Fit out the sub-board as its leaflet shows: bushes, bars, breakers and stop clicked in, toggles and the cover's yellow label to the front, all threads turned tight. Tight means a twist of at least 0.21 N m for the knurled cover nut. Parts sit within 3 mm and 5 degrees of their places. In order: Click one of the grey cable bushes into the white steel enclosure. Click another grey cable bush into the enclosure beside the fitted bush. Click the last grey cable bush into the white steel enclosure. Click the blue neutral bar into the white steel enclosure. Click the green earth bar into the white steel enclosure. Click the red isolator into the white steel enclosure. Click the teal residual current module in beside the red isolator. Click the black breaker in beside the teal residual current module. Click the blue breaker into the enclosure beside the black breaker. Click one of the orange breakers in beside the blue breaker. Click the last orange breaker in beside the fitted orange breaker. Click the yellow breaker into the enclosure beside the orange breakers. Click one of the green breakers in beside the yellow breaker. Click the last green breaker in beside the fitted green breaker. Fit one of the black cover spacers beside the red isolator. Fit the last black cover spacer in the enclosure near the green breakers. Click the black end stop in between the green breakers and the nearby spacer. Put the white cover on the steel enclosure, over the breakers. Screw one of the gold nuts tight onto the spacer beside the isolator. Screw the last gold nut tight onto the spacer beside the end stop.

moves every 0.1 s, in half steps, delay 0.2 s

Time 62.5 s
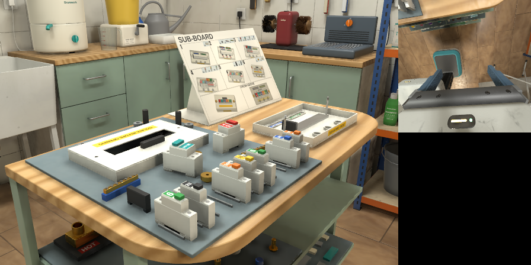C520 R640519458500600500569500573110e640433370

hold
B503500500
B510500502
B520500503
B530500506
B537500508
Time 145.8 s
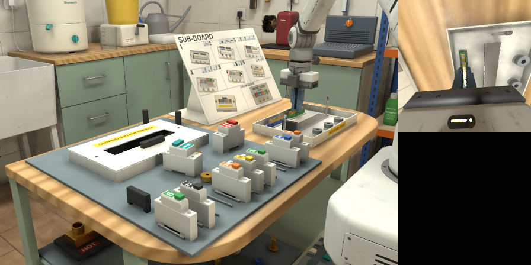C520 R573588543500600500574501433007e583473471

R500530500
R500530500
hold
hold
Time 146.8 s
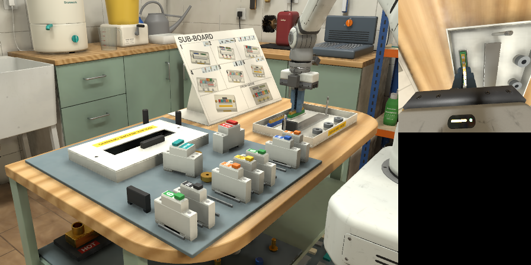C520 R573588543500600500574501433007e583473471

hold
R500494500500500500515
hold
hold
hold
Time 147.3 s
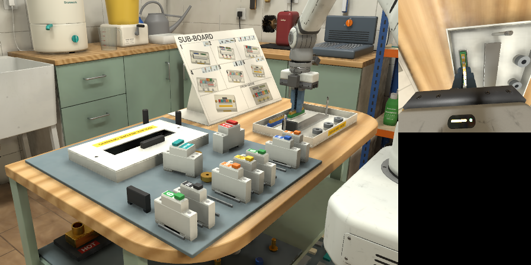C520 R573588543500600501574501433012e583473471

hold
hold
R501494498
R501480498
R498458499
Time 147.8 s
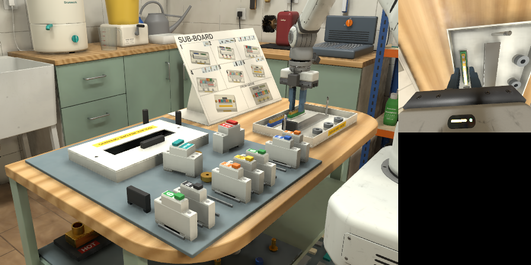C520 R573588543500600500574501433022e583473470

R498436499
R489426486500492500500
R471428465500478500500
R450446444500464500500
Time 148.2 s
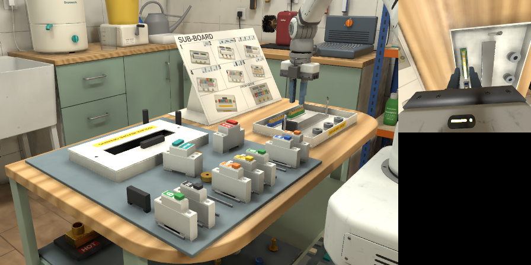C520 R572577543500600501575501434022e583466465

R438472428500454500500
R430492420498450499500
R428498417498448499500
R428500417500448500500
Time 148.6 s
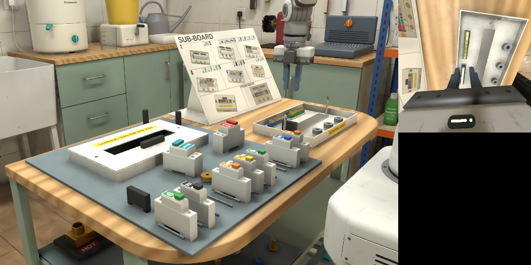C520 R561568530500600501590501457022e578456454

R430500416500448500500
R430498416497448501500
R428498417497448501500
R428498417500448500500
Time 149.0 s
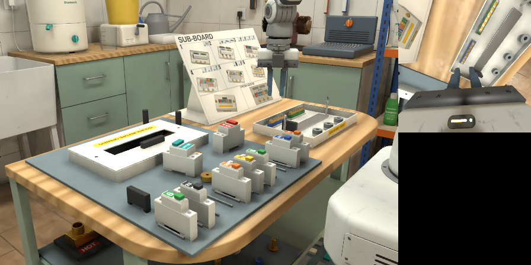C520 R546568512500600501600500495022e571450444

R428498417500446500500
R428498417497446501500
R428500417497448501500
R431500418500450500500
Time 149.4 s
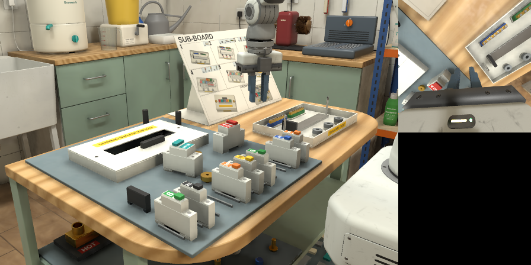C520 R531568493500600501594500534022e565446434

R437500426500454500500
R452504444497466501500
R473514469497480501500
R489516486
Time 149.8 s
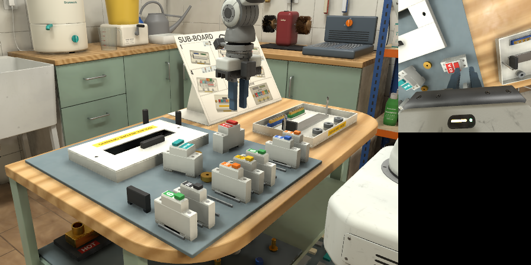C520 R517568477500600501576499565022e560444427

R497508496500498500500
R500500500
hold
hold
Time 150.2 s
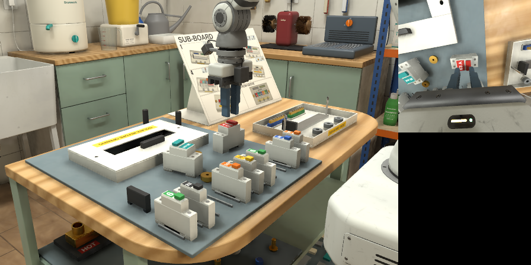C520 R514570474500600500572500570022e558445427

R500500500
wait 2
R500504500500500500540
R499508502
R499508502
R500508500
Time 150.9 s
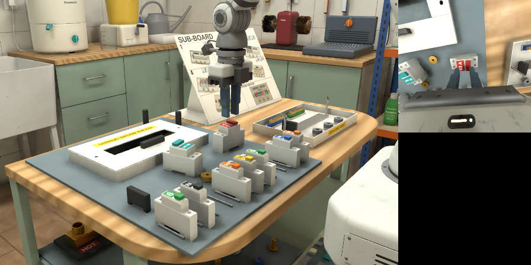C520 R514571474500600500572500569028e558445427

R498512499499500502500
R498516499
R499526502
R500534500
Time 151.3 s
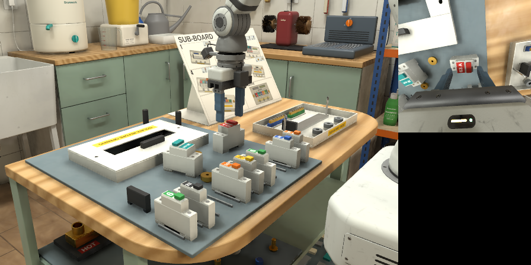C520 R514574474500600500572501569062e557447429

R500532500
R500522500
R501512498
hold
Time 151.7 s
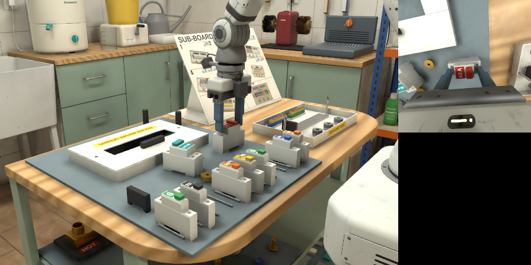C520 R514580474500600500572501569062e554449432

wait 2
R500498500500500500460
R500500500500500500460
R500500500500500500460
R500500500500500500460
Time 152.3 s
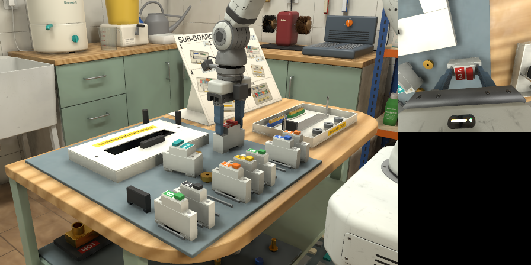C520 R514580474500600500572501569062e554450432

R500498500500500500460
R500498500500500500490
R500498500500500500490
R500498500500500500490
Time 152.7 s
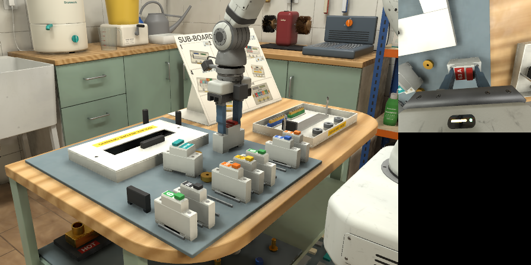C520 R514581474500600500572501569044e554450432

R500492500
R500480500
R500460500
R500436500
R504418504500504500500
R513412509500512500500
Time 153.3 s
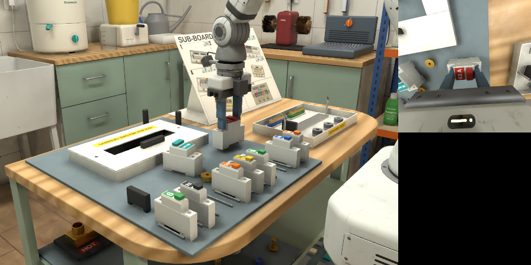C520 R514575474500600500572501569044e557446429

R533424519500528500500
R558448536500550500500
R578472550500568500500
R588490557501578498500
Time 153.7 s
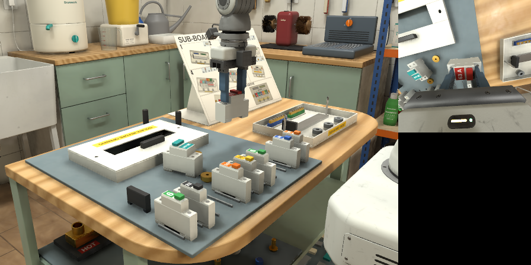C520 R517559476499600500579501562044e564441423

R589496558501580498500
R591498559501580498500
R591500559501580498500
R592500557501580498500
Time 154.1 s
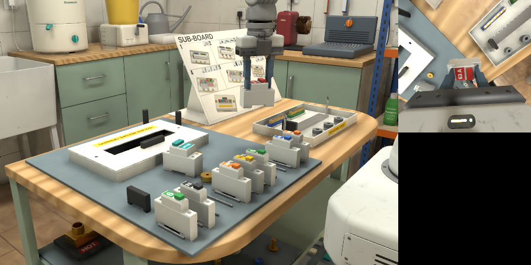C520 R537556489499600500600501504044e574440427

R587500555502576501500
R579502551502570501500
R559510539501554498500
R532518521501528498500
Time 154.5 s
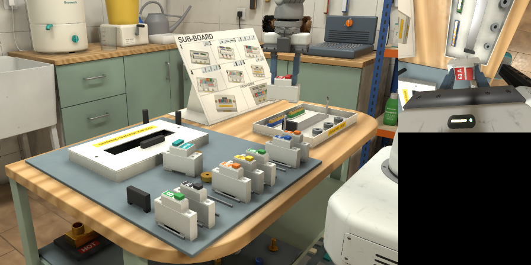C520 R554556500499600500589501454044e579441431

R510518507500510500500
R503508499
hold
R500498500
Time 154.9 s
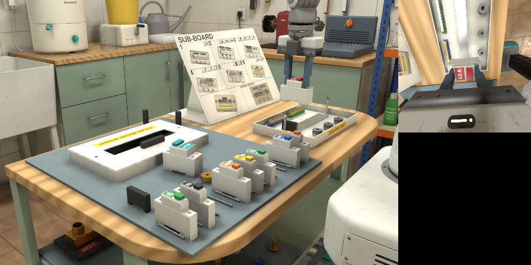C520 R562559506499600500574500433044e581443436

hold
hold
hold
hold
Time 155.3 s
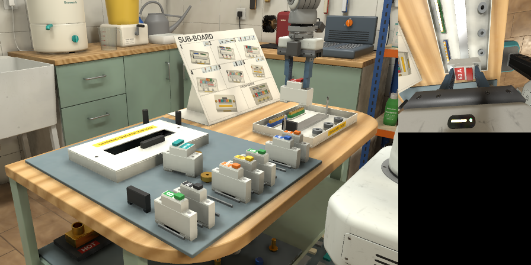C520 R562559506499600500574501433044e581443436

R500508500
R500518500
R500534500
R500546500
R500552500
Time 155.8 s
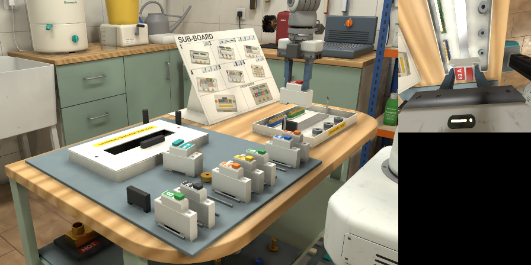C520 R562561506499600500574501433044e581444437

R498554499
R499548497
R501542498
R500530500
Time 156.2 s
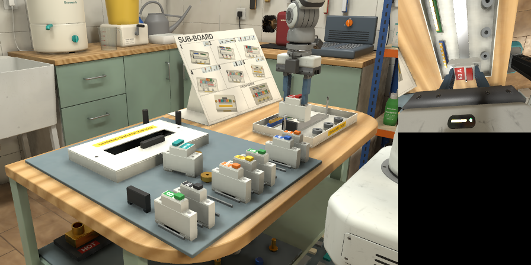C520 R562574506499600500574500433044e579449445

R500520500
R500516500
R500522500
R500524500500500500500
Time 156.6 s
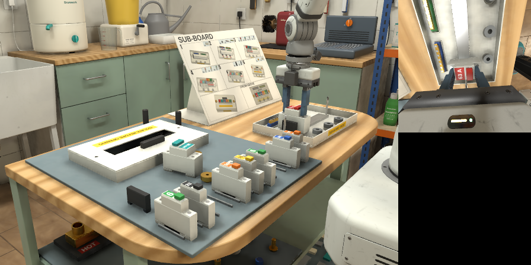C520 R562579506500600500574500433044e578451448

R500522500
R498524499
hold
hold
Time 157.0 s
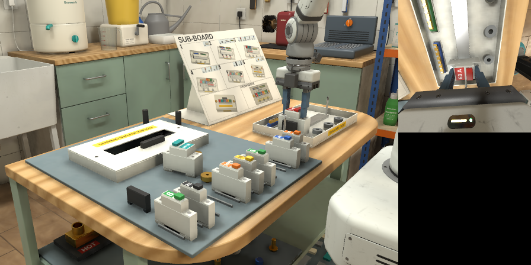C520 R562580506499600500574501433044e578452449

R500518500
R500510500
R500502500
R500496500
R500494500
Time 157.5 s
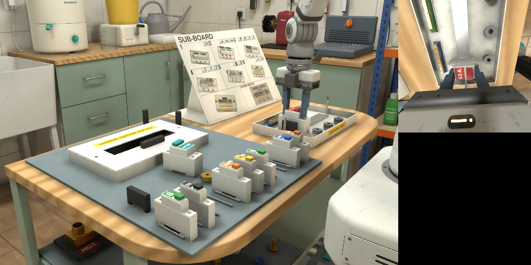C520 R562580506499600500574501433044e578451448

hold
hold
R500496500500500500518
hold
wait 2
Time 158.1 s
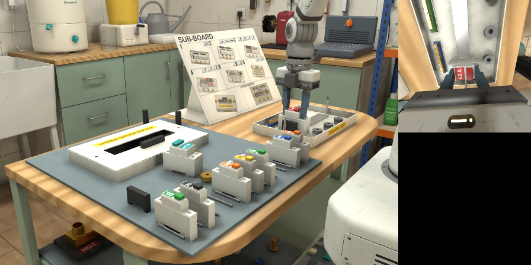C520 R562580506499600500574501433044e578451448

hold
hold
R498494499
R498480499
R490462493
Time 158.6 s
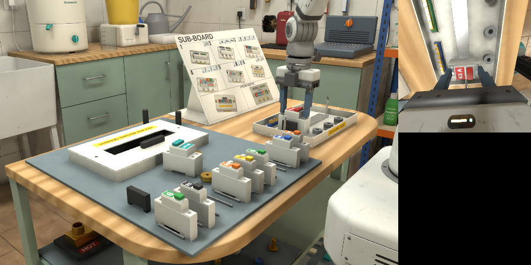C520 R562580506499600500574501433062e578451448

R477444479500498500500
R455446460500496500500
R433468442500494500500
R420488433500494500500
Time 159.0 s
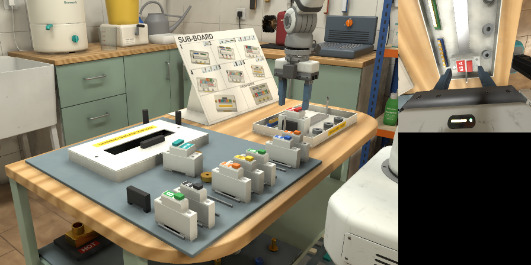C520 R558571503499600500575501434062e578446439

R415498428500494500500
R416500426500494500500
R416498426500492500500
R416498426498492499500
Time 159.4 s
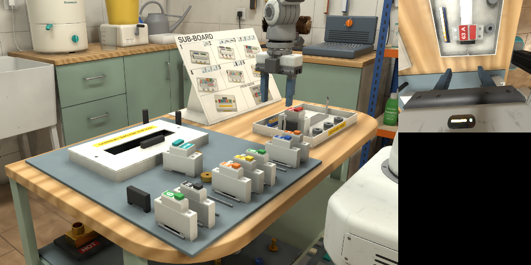C520 R542568488500600501578501437062e571442430

R414500426497494501500
R414500426499494502500
R416500426499494502500
R416498426499492502500
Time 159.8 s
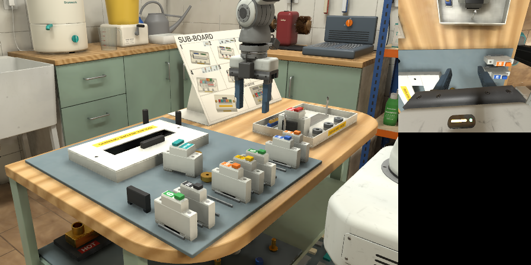C520 R526568474500600500580500441062e565442425

R413500427500492500500
R413500427500494500500
R413500427499494502500
R419500430497494501500
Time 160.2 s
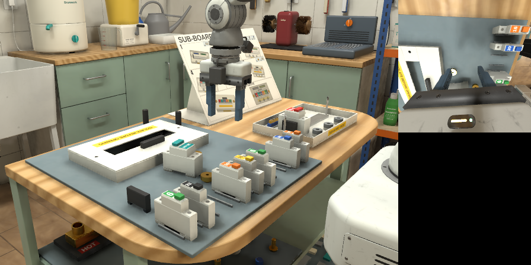C520 R508568458500600501584500445062e557442418

R425500435497494501500
R440504450499494502500
R465514471
R486516488
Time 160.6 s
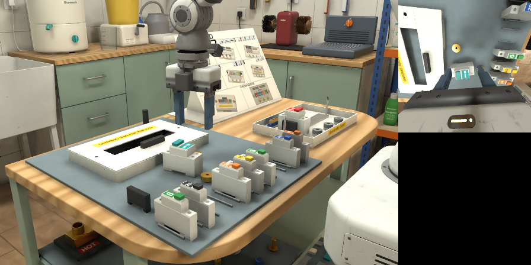C520 R491568443501600500586500449062e549444413

hold
hold
hold
R500500500
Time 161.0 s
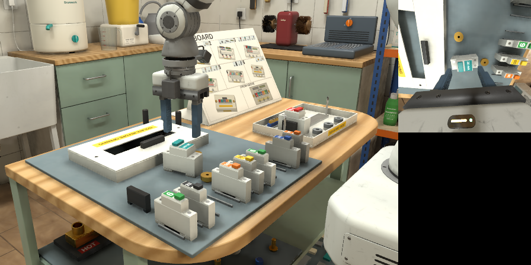C520 R486570439500600500587500450062e545446412

hold
hold
hold
R500510500
R500524500
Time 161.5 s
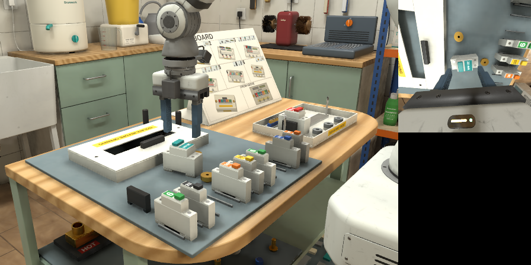C520 R486570439500600500587500450062e545446412

R500536500
R501542498
R501536498
R501524498
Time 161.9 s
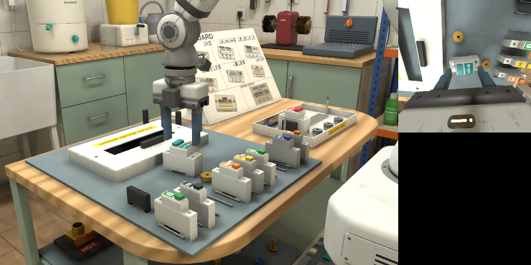C520 R486577439500600500587500450062e541449414

R500512500
hold
hold
hold
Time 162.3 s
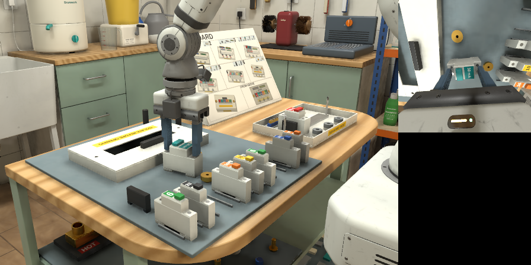C520 R486580439500600500587500450062e539450415

R500500500500500500460
R500500500500500500460
R500500500500500500460
R500498500500500500460
R500498500500500500460
R500498500500500500490
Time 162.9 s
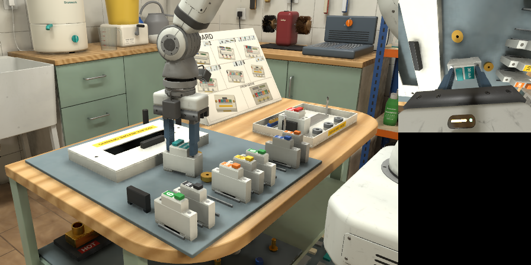C520 R486581439500600500587500450045e539450415

R500492500500500500490
R500482500500500500490
R500460500
R500436500
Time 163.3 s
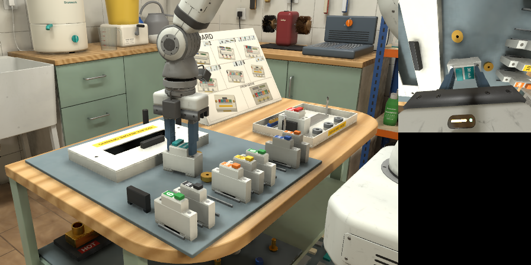C520 R486580439500600500587500450044e540450414

R505420503500496500500
R512414508500490500500
R526424524500474500500
R547446544500450500500
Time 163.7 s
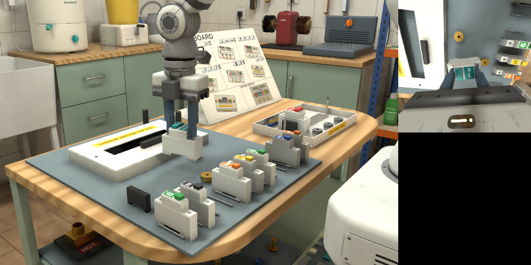C520 R487566439500600500588500452044e549443410

R567470558499434497500
R575488565499426497500
R576496567500422500500
R578500568500420500500
